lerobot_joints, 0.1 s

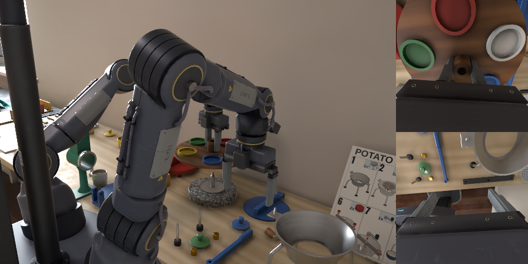R joints -13 -2 -15 114 -22 69 6, 339 -288 252, 0 0 -100, 0 -100 0, 110. L joints -20 60 -1 46 -18 82 13, 620 47 196, 0 0 -100, -17 -99 0, 35. Torso joints 541. Base. Camera -335 -719 687, 71 62 -34, 66 -75 1
{"right_j1.pos": -13.3, "right_j2.pos": -2.1, "right_j3.pos": -15.3, "right_j4.pos": 114.0, "right_j5.pos": -22.2, "right_j6.pos": 68.9, "right_j7.pos": 6.2, "right_grip.pos": 100, "left_j1.pos": -19.7, "left_j2.pos": 59.6, "left_j3.pos": -1.0, "left_j4.pos": 46.2, "left_j5.pos": -18.2, "left_j6.pos": 81.5, "left_j7.pos": 13.2, "left_grip.pos": 32, "t1.pos": 541.4, "forward.pos": 0.0, "left.pos": 0.0, "turn_left.pos": 0.0}

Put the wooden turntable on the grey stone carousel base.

{"right_j1.pos": -13.3, "right_j2.pos": -2.2, "right_j3.pos": -15.3, "right_j4.pos": 114.0, "right_j5.pos": -22.2, "right_j6.pos": 68.9, "right_j7.pos": 6.2, "right_grip.pos": 100, "left_j1.pos": -19.8, "left_j2.pos": 59.5, "left_j3.pos": -1.0, "left_j4.pos": 46.1, "left_j5.pos": -18.2, "left_j6.pos": 81.6, "left_j7.pos": 13.2, "left_grip.pos": 22, "t1.pos": 541.5, "forward.pos": 0.0, "left.pos": -0.1, "turn_left.pos": 0.0}
